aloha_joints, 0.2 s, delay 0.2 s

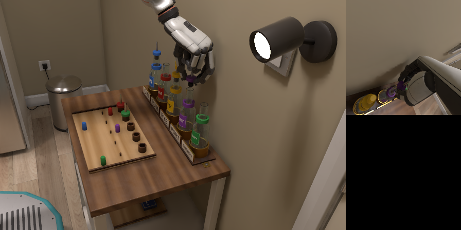R joints 8 33 72 -45 56 37, 796 -173 245, 0 -1 -100, 70 -71 1, 24, tips 21 41 176, 34 87 178, 8 87 177, -15 60 80, -31 59 72. Torso joints 464. Base. Camera 364 -945 690, 36 75 -56, 91 -40 5
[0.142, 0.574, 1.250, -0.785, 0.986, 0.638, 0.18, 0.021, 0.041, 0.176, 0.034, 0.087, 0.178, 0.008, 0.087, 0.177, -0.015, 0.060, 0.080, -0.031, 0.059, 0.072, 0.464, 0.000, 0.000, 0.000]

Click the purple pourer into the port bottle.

[0.152, 0.570, 1.269, -0.754, 0.953, 0.644, 0.07, 0.023, 0.060, 0.171, 0.032, 0.077, 0.175, 0.009, 0.079, 0.174, -0.015, 0.061, 0.079, -0.030, 0.059, 0.072, 0.464, 0.000, 0.000, 0.000]
